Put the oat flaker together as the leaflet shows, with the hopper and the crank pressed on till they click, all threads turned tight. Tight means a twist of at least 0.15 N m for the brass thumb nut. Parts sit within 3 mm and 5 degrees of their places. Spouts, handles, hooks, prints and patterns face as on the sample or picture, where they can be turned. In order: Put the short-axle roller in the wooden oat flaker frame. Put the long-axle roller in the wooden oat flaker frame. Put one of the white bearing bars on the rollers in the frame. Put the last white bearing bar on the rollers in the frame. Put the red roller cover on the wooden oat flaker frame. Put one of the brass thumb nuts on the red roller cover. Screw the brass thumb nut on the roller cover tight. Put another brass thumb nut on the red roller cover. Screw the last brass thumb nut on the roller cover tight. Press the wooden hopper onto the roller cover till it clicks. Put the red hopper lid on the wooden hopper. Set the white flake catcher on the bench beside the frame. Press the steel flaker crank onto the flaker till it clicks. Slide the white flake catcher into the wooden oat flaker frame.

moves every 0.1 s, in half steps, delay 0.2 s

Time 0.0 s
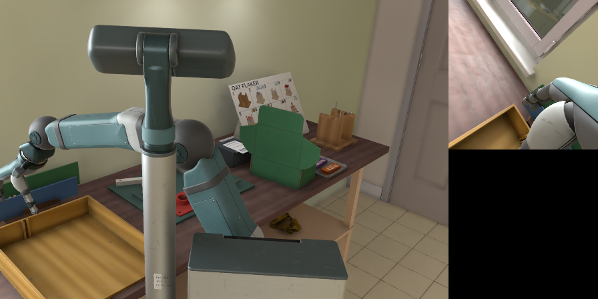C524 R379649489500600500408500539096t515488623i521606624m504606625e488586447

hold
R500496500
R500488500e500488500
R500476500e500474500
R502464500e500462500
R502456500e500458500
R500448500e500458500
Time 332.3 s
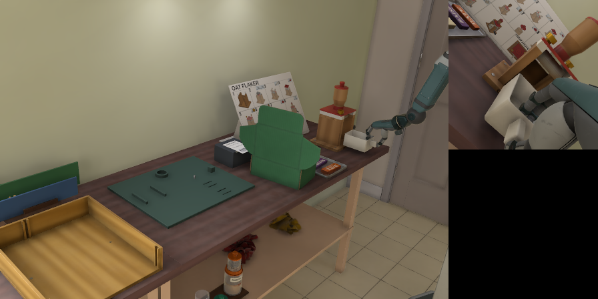C524 R679688716489596525432474569030t514523624i522568626m504570625e730564657

R495500505
hold
hold
hold
R496498500497498494500
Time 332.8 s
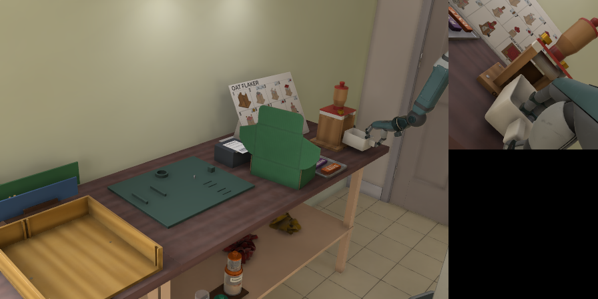C524 R678688717485595528434470569030t515523624i522568626m504569625e729565658

R494498501497494490500
R494498501497496492500
R496498500
R495498505
R491498507
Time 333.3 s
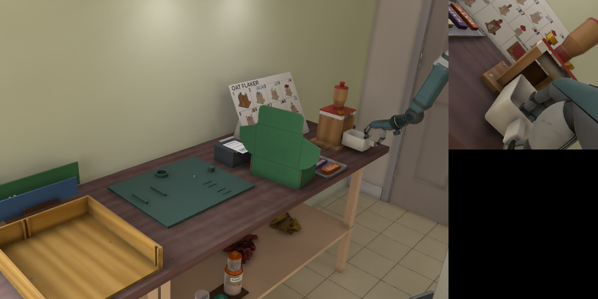C524 R677688717490596525431475568030t515523624i522568626m504569625e729565658

R489500509
R489500511
R493498509
hold
hold
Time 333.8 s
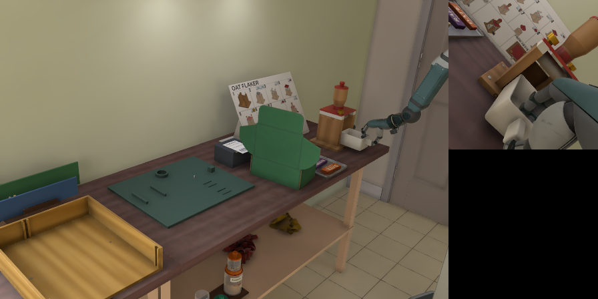C524 R674688720490596525431475568030t515523624i522568626m504569625e728566658

hold
R487500510
R476500521502498502500
R473500527
R473500527
R473498525
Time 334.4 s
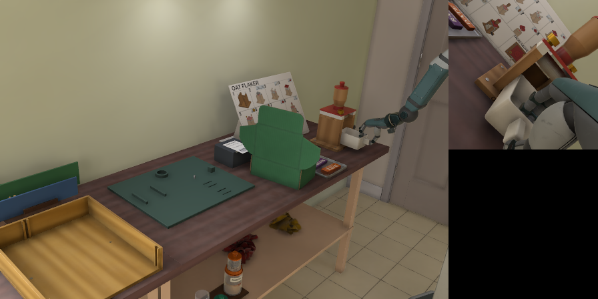C524 R672688722489596526431474567030t515523624i522568626m504569625e727567659

R475498525
R475498525
R475500525t504520495i499488496
R478502521
R482502516
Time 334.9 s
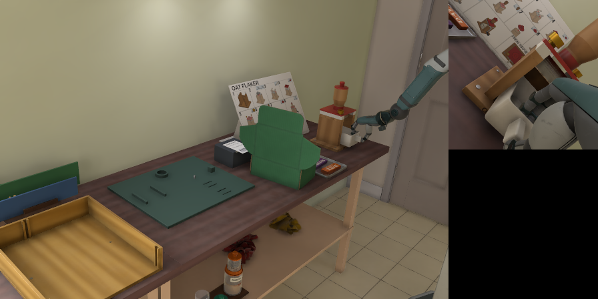C524 R664688730489596525431474567030t515523624i522568626m504569625e725572661

R491502509
Rm499494499
hold
hold
Rt501510498i499494499m500497499
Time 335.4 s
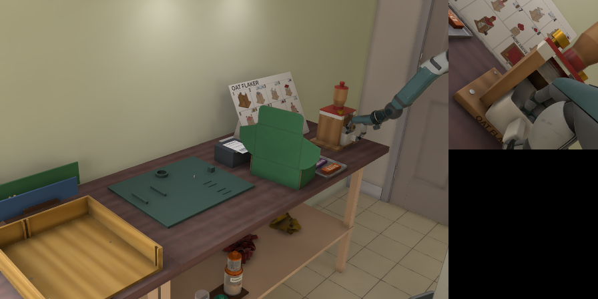C524 R661689733489596525430474567030t516523624i522568625m504569626e724575663

Rt501500500i501500500m501500500
Rt500498500i500502500m501502500
Rt500496500i500504500m500504500
Rt500492500i499509500m500509499
R500500500
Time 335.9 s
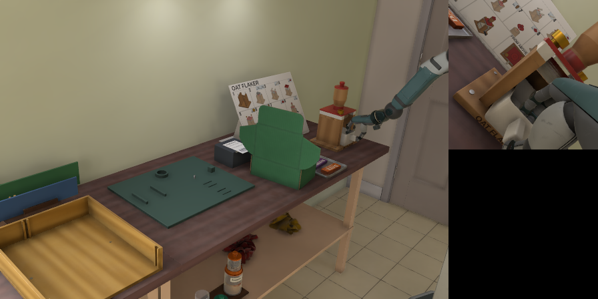C524 R661689733489596526430474567034t516521624i522570626m504571626e724575662

Rt499496500
Rt499500500i500501500m500501500
R502496498506500503500
R503490494516500512500
R503486492520500518500
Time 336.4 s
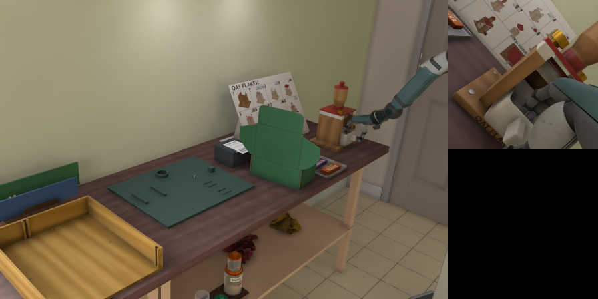C524 R661689733488596526431473567048t515515624i522578626m504579625e724575662

R503486492523500519500
R500488496522500517500
R491492505520500516500
R483498512513500510500
R482502514
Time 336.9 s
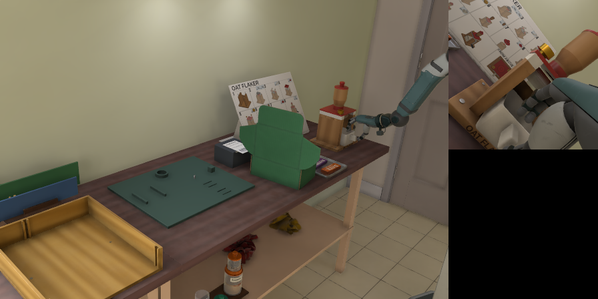C524 R660685733473586543436451559047t515515624i522578626m504578625e723577663

R487502512
R495500505500500500500
hold
hold
R522482479
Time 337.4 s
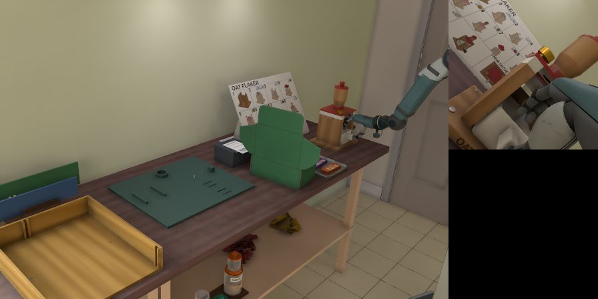C524 R657685736471583547438446557048t515515624i522578626m504578625e722580664

R542466461
R550458452500502500500
R551460453
R549460454
R547462454500502500500
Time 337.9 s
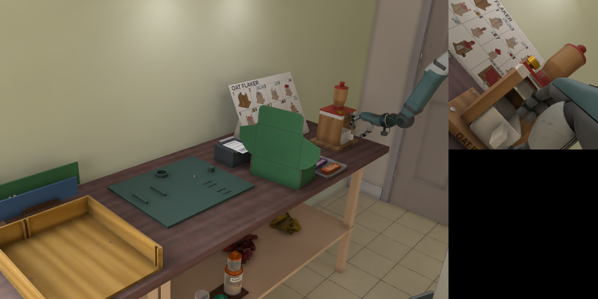C524 R664679729471583547438446557048t515515624i522578626m504578625e725571660

R540468461
R531476472
R520484483
R513490488
hold
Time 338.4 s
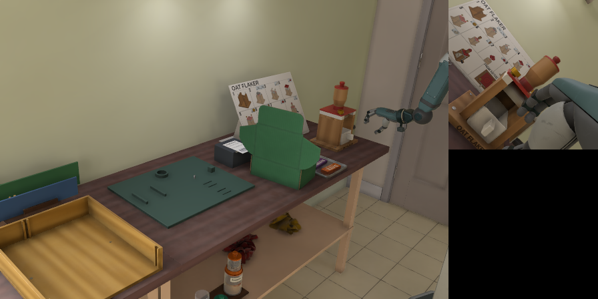C524 R675670718471583548439446557048t515515624i522578626m504578625e732559654

hold
hold
hold
hold
hold
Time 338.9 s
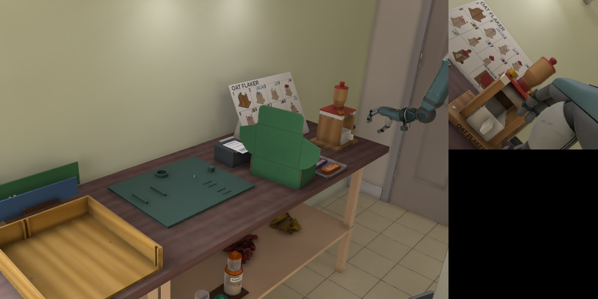C524 R677668716471583547439446558048t515515624i522578626m504578625e733558653

hold
hold
hold
hold
hold
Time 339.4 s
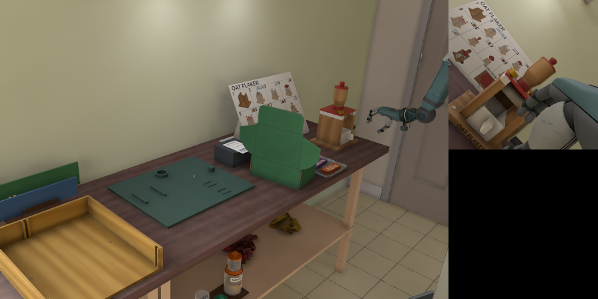C524 R677668716471583547439446558048t515515624i522578626m504578625e733558653

done
